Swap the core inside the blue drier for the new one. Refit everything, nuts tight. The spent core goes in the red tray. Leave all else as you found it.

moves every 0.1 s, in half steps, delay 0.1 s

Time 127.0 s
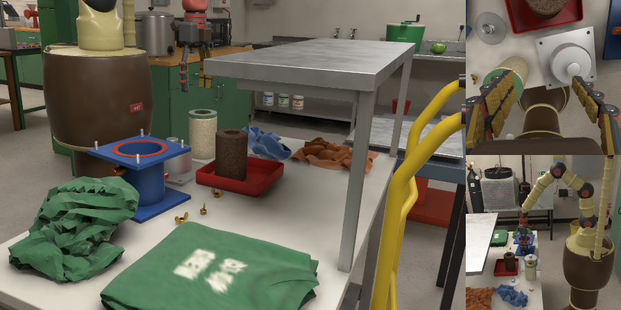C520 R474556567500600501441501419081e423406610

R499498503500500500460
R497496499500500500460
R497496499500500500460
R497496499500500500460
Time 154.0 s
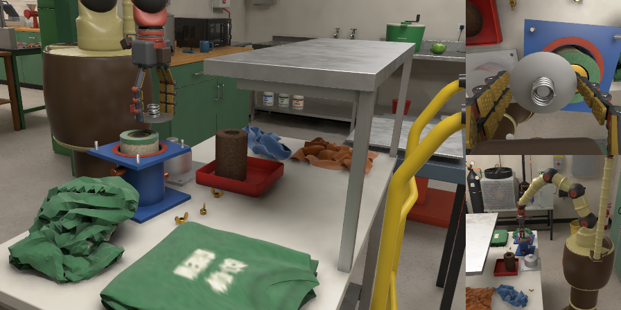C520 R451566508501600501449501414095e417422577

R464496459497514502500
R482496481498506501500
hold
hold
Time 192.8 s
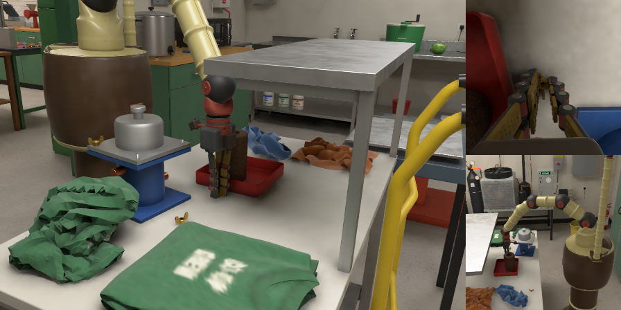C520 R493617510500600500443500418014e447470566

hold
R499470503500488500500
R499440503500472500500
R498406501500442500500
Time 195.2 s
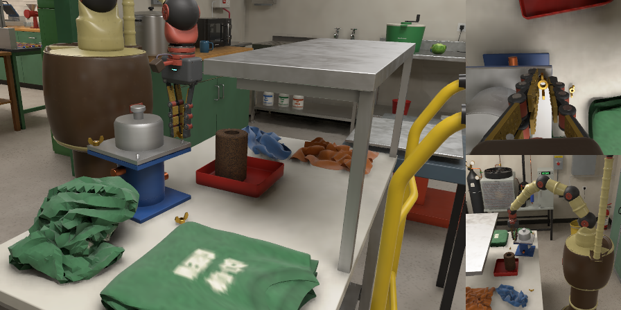C520 R471575505500600501582500443014e429435572

R499504503
hold
R499500503
hold
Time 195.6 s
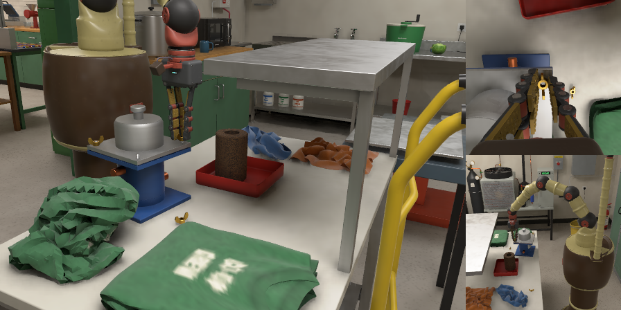C520 R471576505500600500582500443014e429436571

R499496503
hold
hold
R499500503
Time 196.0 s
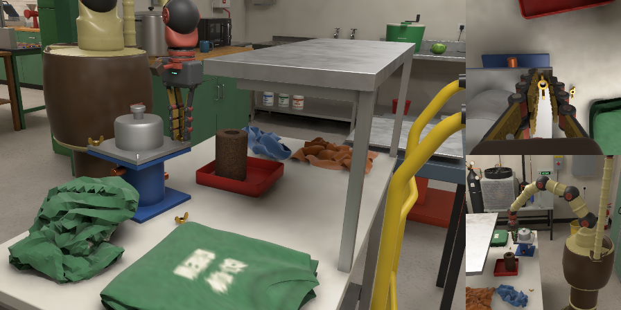C520 R471576505500600500582500443014e429436571

R499502503
R499502503
R499498503500506500500
R499498503498536501500
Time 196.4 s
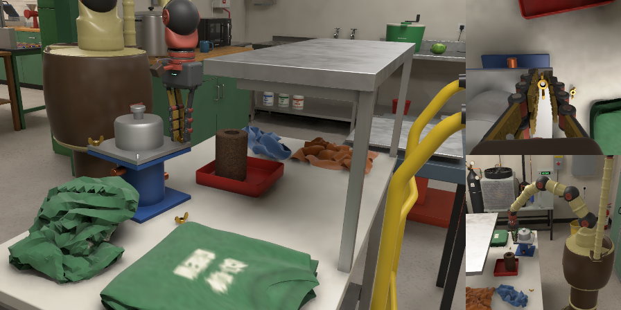C520 R471577505500600500582500443014e429436571

R499498503498572501500
R499498503500592500500
R499498503500596500500
R498498504500596500500
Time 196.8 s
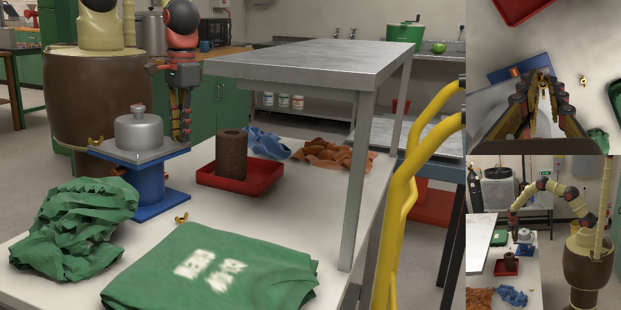C520 R471577505500600500558500418014e429436571

R498498504500596500500
R498498504500596500500
R498498504498596501500
R498498504498596501500
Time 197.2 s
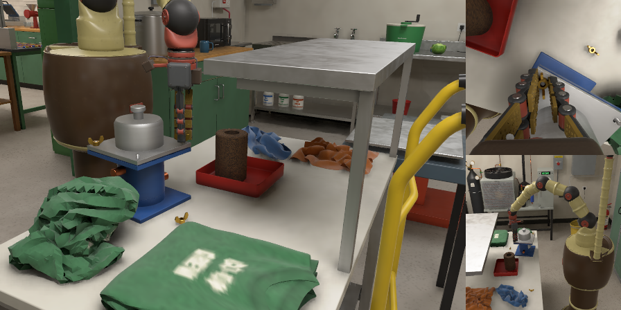C520 R471577505500600500484500401014e429436571

R499498505500588500525
R499498505500556500500
R499498505500522500500
R499498505500504500500
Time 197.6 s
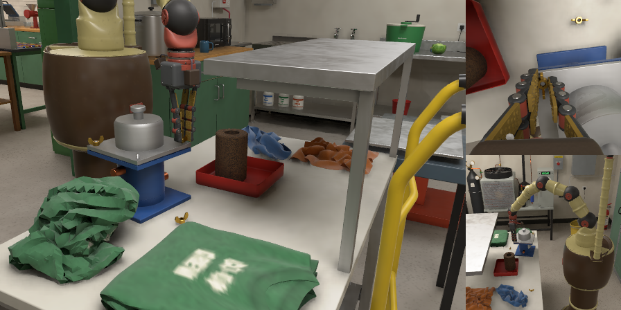C520 R471577505500600500432500426014e429436571

hold
hold
hold
hold
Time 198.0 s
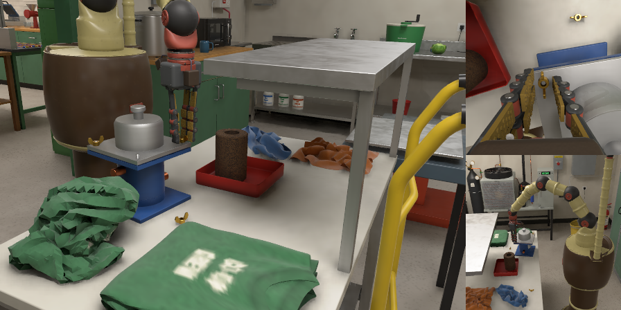C520 R471577505500600500431500428031e429436571

R499494505
R493484523
R489474544
R498476552
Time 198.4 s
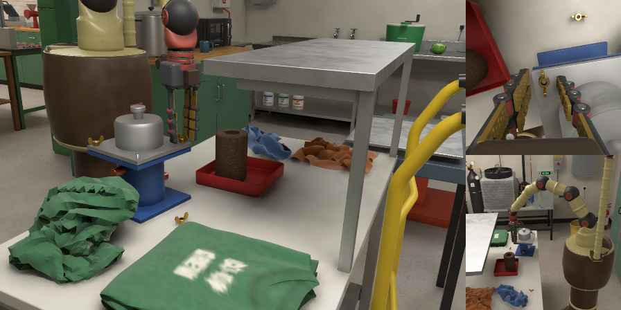C520 R470577505500600500431500428039e428435572

R516488544
R543496526
R558498508
R546494487
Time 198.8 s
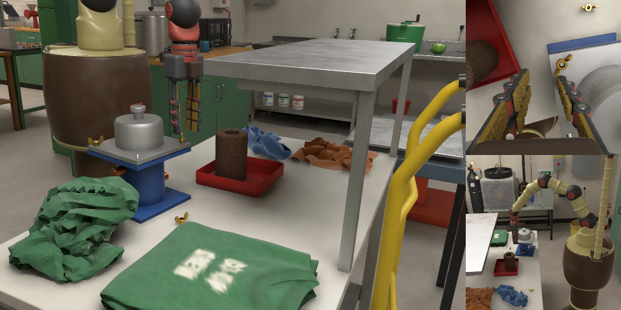C520 R473574515500600499431500428039e430431577

R517488469
R491472457
R477464453
R470492469
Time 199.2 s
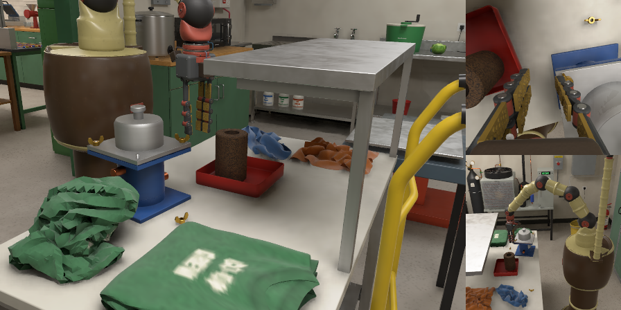C520 R478572509500600500431500428038e432433575

R470526492
R467528522
R468510544
R485494553
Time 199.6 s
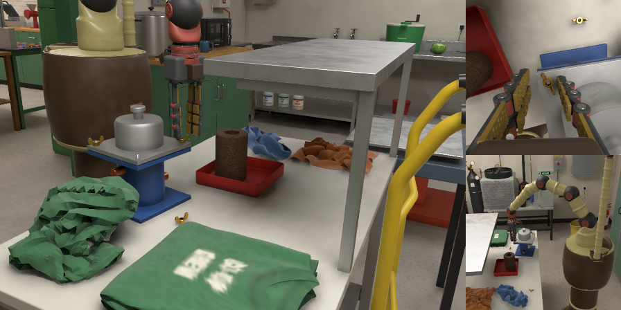C520 R472574506500600501431501428039e429434572

R509494546
R541496527
R558498508
R546496487
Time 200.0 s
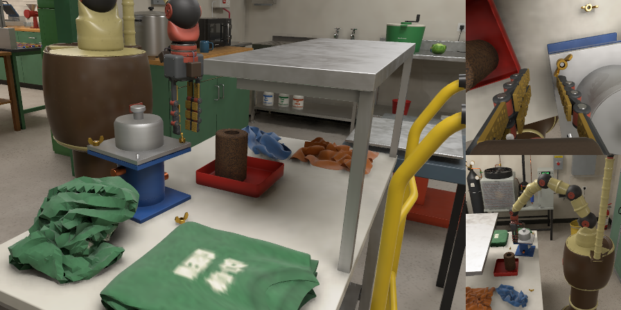C520 R471574514500600500431500428039e430431577

R516488468
R489472458
R477462453
R471490471
